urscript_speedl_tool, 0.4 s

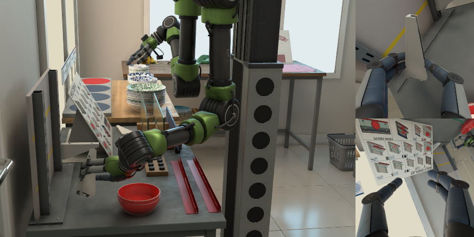R -183 305 1949, -55 53 -65, 59 -31 -75, 52, tips 0 -35 145, 12 34 147, -12 34 147. L -248 536 1247, -83 40 39, 56 59 59, 31, tips 0 24 144, 12 -23 146, -12 -24 147. Base. Camera 591, 1 28 96, 100 -2 0

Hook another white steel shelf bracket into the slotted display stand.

speedl(in_tool([0.000, 0.001, 0.001, 0.00, 0.00, 0.00]), a=5) # right
rq_move(150) # right
set_thumb([0.000, 0.000, 0.000]) # right
set_index([0.000, 0.000, 0.000]) # right
set_middle([0.000, 0.000, 0.000]) # right
speedl(in_tool([-0.023, -0.038, -0.009, 0.03, 0.52, 0.51]), a=5) # left
rq_move(222) # left
set_thumb([0.000, 0.000, 0.000]) # left
set_index([0.000, 0.000, 0.000]) # left
set_middle([0.000, 0.000, 0.000]) # left
set_base([0.000, 0.000, 0.000])
